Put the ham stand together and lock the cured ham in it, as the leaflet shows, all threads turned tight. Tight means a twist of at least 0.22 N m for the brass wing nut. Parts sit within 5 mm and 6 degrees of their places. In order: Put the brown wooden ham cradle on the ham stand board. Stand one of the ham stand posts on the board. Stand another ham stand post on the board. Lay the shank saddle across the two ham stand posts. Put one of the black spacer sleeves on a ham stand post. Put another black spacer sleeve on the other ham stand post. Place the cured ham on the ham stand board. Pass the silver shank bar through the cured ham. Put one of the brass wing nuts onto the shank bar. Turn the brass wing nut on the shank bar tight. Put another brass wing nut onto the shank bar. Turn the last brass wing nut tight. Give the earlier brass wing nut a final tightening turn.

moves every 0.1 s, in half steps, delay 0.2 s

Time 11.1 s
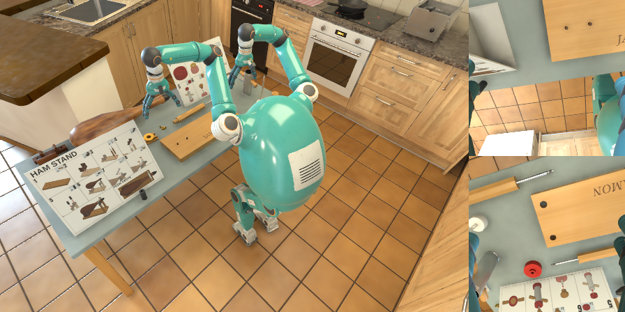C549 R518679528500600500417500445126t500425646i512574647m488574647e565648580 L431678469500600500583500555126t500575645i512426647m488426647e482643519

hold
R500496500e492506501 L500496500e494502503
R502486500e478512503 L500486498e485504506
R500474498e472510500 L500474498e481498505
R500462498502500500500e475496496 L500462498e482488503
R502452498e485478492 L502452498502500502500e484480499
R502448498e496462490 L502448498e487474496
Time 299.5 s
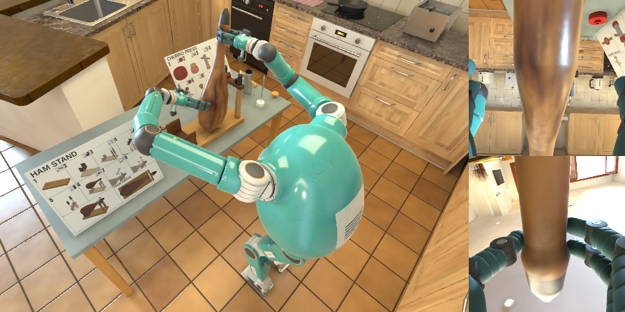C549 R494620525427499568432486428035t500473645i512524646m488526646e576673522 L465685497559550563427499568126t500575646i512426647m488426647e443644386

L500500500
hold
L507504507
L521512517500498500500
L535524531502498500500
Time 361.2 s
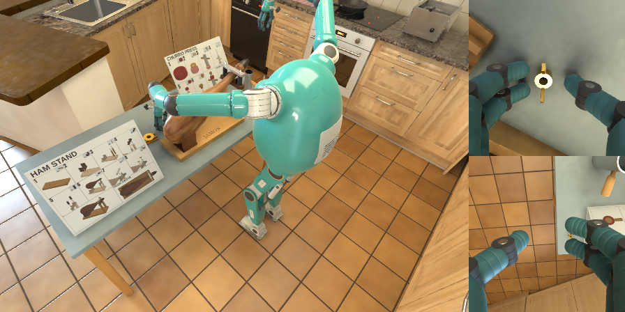C549 R552662648497600501430499429034t500474645i512525647m488525647e613608601 L412747518499600495520505598031t500525645i512476646m488476647e449665458

hold
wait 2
L499504496500498498500t500496500i500505500m500505500
hold
L499502496m500506500
L499502496t500496500i500505500m500506500
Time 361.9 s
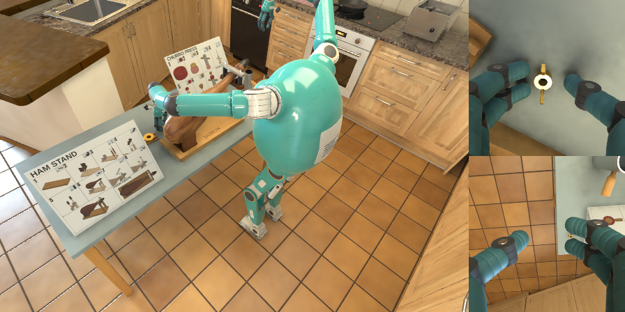C549 R552662648497600501430499429034t500474645i512525647m488525647e613608601 L412747518500600496519504598027t500523645i512479647m488479647e449665458

Lt500496500i500505500m500506500
Lt500496500i500505500m500506500
Lt500496500i500505500m500506500
Lt500496500i500505500m500506500
Lt500496500i500505500m500506499
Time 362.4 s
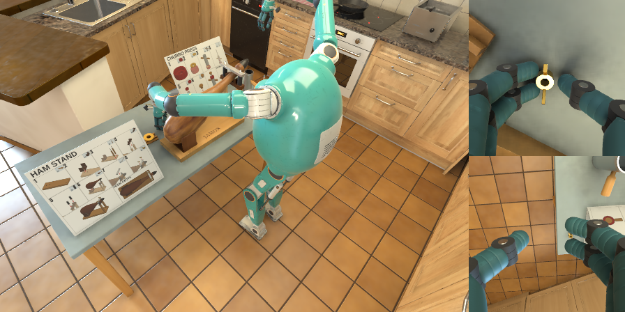C549 R552662648497600501430499429034t500474645i512525647m488525647e613608601 L412747517500600496519504598015t500519645i512485647m488487647e449665458

Lt500496500i500505500m500506499
Lt500501500i500505500m500501499
Lt500498499i500501499m500502499
Lt500495498i500503498m500504498
Lt500491497i500504498m500506498
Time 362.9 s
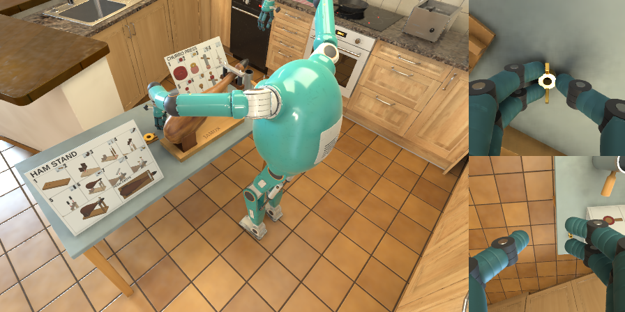C549 R553662648497600501430499429034t500474645i512525647m488525647e613608601 L412747517500600496519504598009t500517645i512490647m488491647e449665458

Lt500490497i500506498m500507498
hold
L500500500t500492497
L500492500i500507497m500506497
L500480500
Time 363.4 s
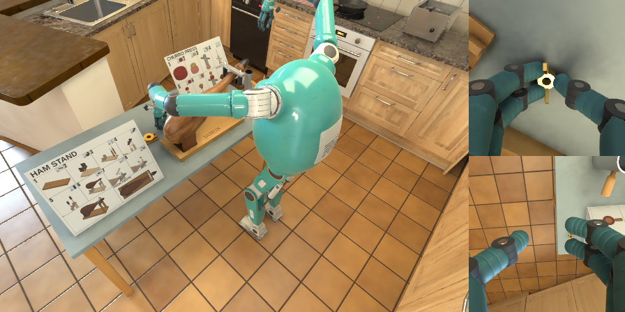C549 R552662648497600501430499429034t500474645i512525647m488525647e613608601 L412747517500600496519504598006t500515645i512490647m488492647e449665458

L498458500
L500436502
L509408503500494500500
L518390501500486500500
L536386500500474500500
